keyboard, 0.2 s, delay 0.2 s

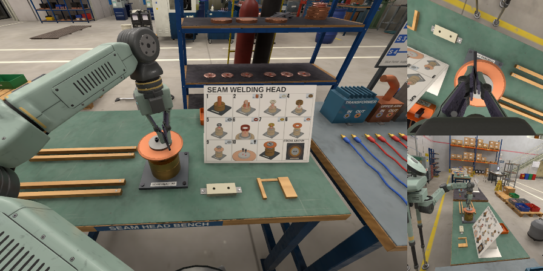R -117 339 397, 11 99 -11, -90 5 -42, 5. Base. Head -4 40. Camera 538, 0 64 77, 100 0 0

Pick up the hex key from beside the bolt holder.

> a9 s2 e14 x5
